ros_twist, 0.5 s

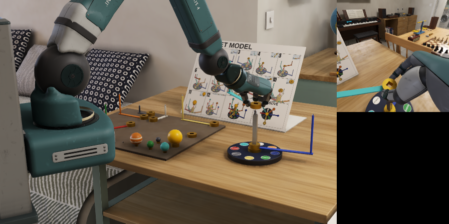R 627 115 983, 34 54 -77, 84 -54 0, 14, tips 15 26 124, 15 67 126, 6 45 63. Base. Camera -169 -1032 1372, 40 87 -29, 91 -42 -3

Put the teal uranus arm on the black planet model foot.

twist: {linear: {x: -0.001, y: 0.000, z: -0.029}, angular: {x: 0.07, y: 0.10, z: -0.07}}
gripper: {position: 0.000}
thumb: {thumb_x: 0.000, thumb_y: 0.000, thumb_z: 0.000}
index: {index_x: 0.000, index_y: 0.000, index_z: 0.000}
middle: {middle_x: 0.000, middle_y: 0.000, middle_z: 0.000}
cmd_vel: {linear: {x: 0.000, y: 0.000}, angular: {z: 0.000}}
